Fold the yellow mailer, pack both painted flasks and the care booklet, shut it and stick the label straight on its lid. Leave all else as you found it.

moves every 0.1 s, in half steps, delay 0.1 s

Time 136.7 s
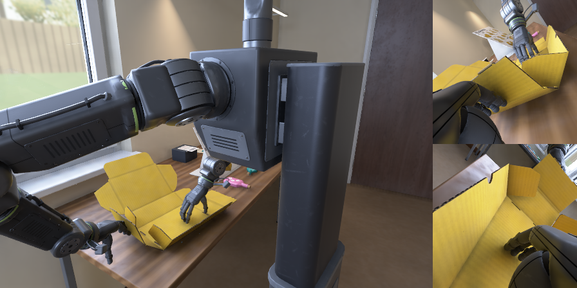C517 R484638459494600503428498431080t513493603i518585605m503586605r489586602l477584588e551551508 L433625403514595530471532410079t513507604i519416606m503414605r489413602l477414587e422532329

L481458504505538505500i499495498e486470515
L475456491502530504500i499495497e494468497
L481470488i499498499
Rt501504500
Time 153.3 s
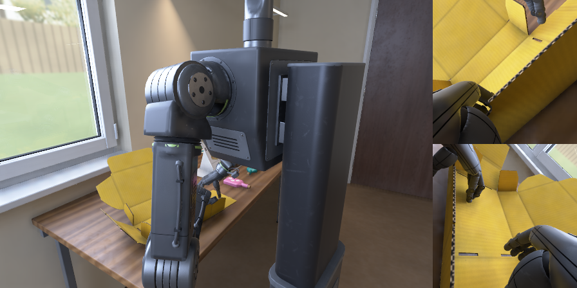C517 R495628477493600499401493492079t513494604i517585605m503586605r489586602l477584588e578547508 L473638437498600502570503429077t513503605i516417606m502409604r490419602l477420590e484588344

hold
hold
R498502500
R496504500
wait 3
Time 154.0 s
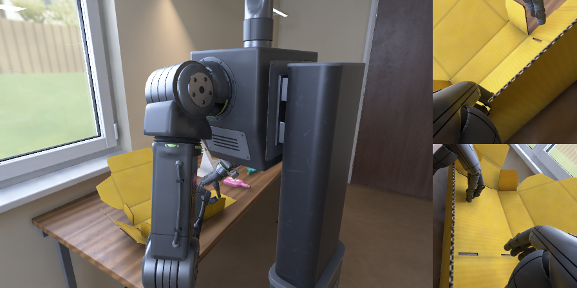C517 R495629477493600499401493492079t513494604i517585605m503586605r489586602l477584588e578548508 L473638437498600502570503429077t513503605i516417606m502409604r490419602l477420590e484588344

R534496520500496496500
R568494538501490492500
R602494542501482490500
R615496530501474488500
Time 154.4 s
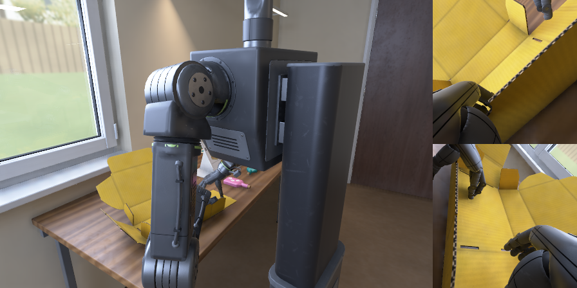C517 R501628481495600500401495489079t513494604i517585605m503586605r489586602l477584588e583541509 L473638437498600502570503429077t513503605i516417606m502409604r490419602l477420590e484588344

R622498508501470492500
R618502488501468494500
R609506460500474498500
R592506438498482498500
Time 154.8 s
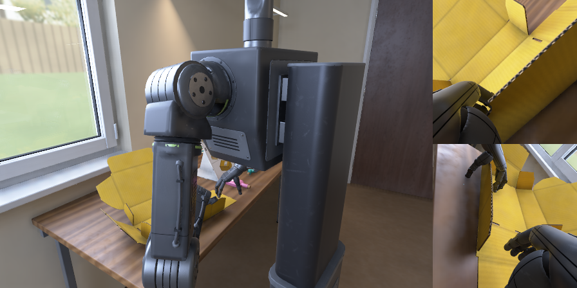C517 R519628483499600500403499475079t513494604i517585605m503586605r489586602l477584588e591533508 L473638437498600502570503429077t513503605i516417606m502409604r490419602l477420590e484588344

R559508422498490498500
R519506420
R475506437
R440504461
